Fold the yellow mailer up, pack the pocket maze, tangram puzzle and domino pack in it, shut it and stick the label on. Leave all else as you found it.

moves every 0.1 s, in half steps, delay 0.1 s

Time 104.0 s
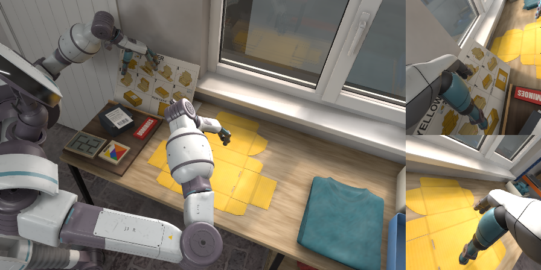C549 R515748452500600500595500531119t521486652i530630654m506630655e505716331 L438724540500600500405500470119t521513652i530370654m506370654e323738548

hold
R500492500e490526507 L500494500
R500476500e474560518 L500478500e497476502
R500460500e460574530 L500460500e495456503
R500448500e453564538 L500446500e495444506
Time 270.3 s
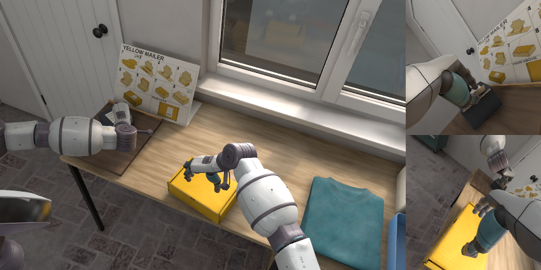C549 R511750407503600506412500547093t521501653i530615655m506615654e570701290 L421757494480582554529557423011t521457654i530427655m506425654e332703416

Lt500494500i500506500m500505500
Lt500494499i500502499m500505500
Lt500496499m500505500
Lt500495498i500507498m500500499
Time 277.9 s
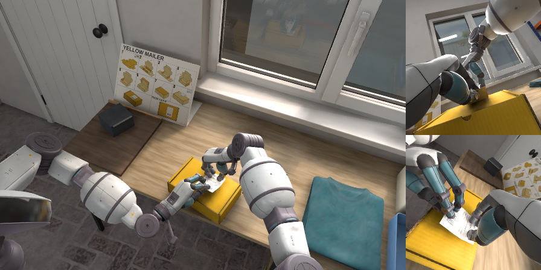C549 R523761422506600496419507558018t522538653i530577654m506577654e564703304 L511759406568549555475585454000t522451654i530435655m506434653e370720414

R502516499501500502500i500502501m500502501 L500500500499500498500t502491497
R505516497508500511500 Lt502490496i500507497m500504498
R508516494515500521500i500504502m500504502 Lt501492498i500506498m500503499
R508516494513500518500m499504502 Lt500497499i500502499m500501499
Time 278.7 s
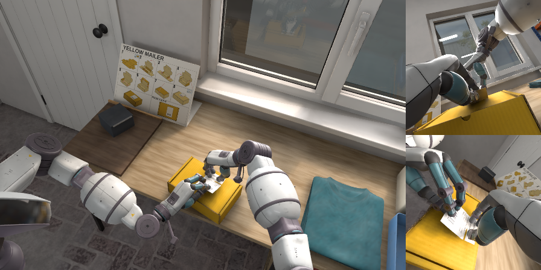C549 R523761422495600505419493558018t522540652i530579655m505579655e565707298 L511759405568549555476585454000t521453654i530434655m506433653e370720414

Rt499497501 Lt500503500i500496500m500496500
Rt499496501 Lt500506500i500492500m500492501
Lt500510499i499489500m500489501
Lt500509499
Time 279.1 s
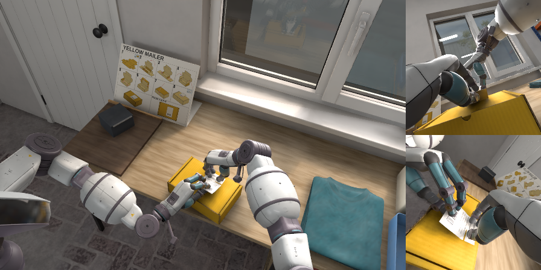C549 R523761422495600504419494558017t522540653i530578655m505578655e565707298 L510759405568549555476585454007t521456654i530430655m506429653e370720414

Rt498495501 Lt500506499m500496501
Lt500503499i500499500m500500501
L499500498t500500499m500502501
Rt498494501 L494498492t500499499
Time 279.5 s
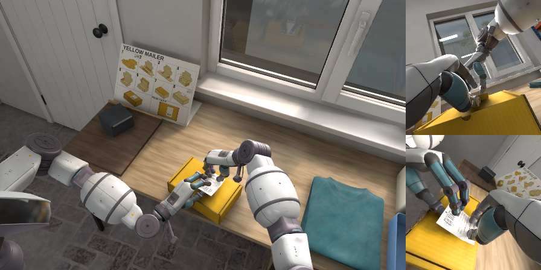C549 R523761422495600504419494558017t522540653i530578655m505578655e565707298 L511759406568549555476585454024t521466653i529422655m506421654e370720414

L489498484t500497500
L484496477t501496500e493500500
Rt495493501 L483494475t501495500e494498502
Rt492493501 L483492475
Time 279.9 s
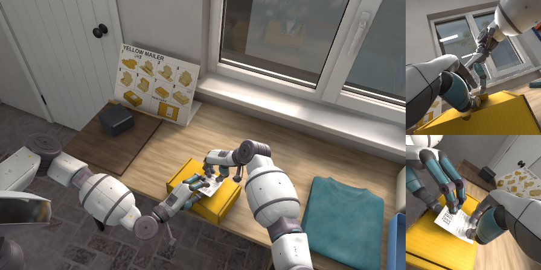C549 R523761422495600504419494558017t526541653i530578655m505578655e565707298 L509759404568549555476586454023t520466653i530422655m506422655e369721414

Rt490492501 L478492476t501497499i500498500m500498500
Rt490491501 L455480495t501499499i500497500m500497500e459486507
Rt491491501 L432468514t501498499i500499500m500499500e429468513
Rt494491501 L420460539t501502499i500497500m500496500e409452517
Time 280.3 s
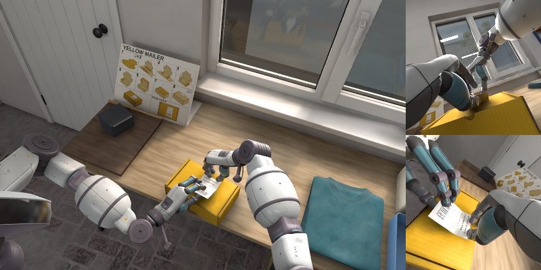C549 R523761422495600504419493558017t521540653i530578655m505578655e565707298 L504757400568549555476586454023t521464653i530421655m506421655e366720414

L424462558t501502500i500499500m500498500e407448514
Rt496492502 L432464570t500506500i500495500m500495500e406446509
Rt497493502 L434466570t500503500i500498500m500499500e407446504
Rt498493502 L433464569t500507500i500495500m500496500e407446499
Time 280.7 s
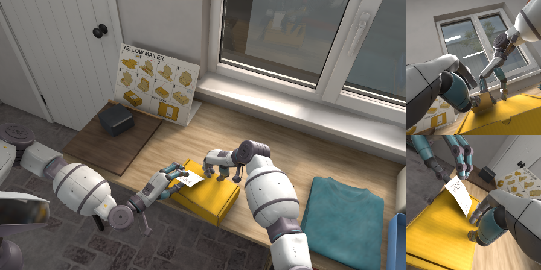C549 R523761422495600504419493558019t519538653i530578655m505578655e565707298 L488748410568549555476586454027t522465653i530418655m506418655e347710417

L430464568t500504501i500499500m500499500e407448492
Rt499492502 L430464568t500507501i500496500m500495500e408450487
L435466565t500509500i500494500m500493500e415452484
L460480540t500510500i500493500m500492500
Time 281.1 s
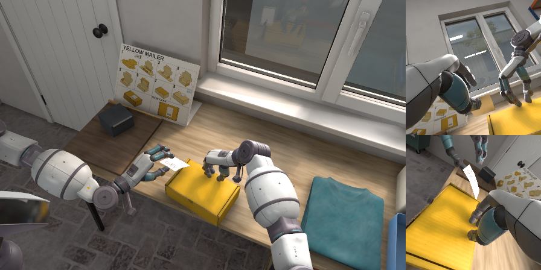C549 R523760422495600505419493558019t519538653i530578655m505578655e565707298 L474740424568548555476586454037t522472653i530414655m506414655e328699416

Rt500493501 Lt500508499
Rt500493501 L502502503
hold
Rt500492501 Lt499500500
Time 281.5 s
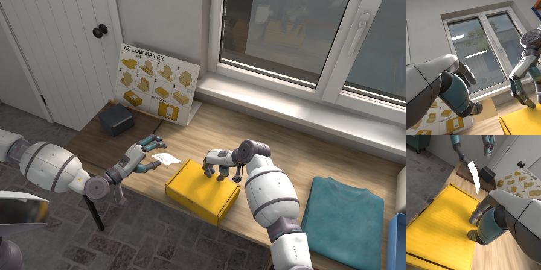C549 R523761422495600505419493558018t520539653i530578655m505578655e565707298 L469737429568548555476586454055t522482653i530408655m506407655e321696415

Rt500492502 Lt499498501
Rt501492502 Lt499497501
Lt500496501
Lt500497500
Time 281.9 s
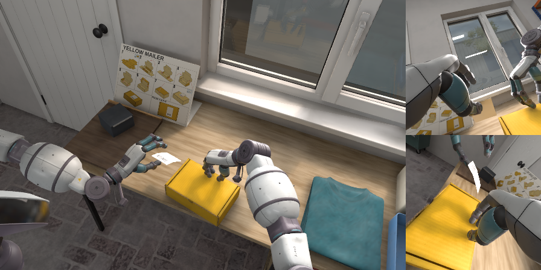C549 R523761423495600505419493558019t520538653i530578655m505578655e565707298 L468737429568548555476586454054t521481653i530408655m506407655e321696415

Lt500497500
Rt501492501
Rt502492501 Lt500498500
hold
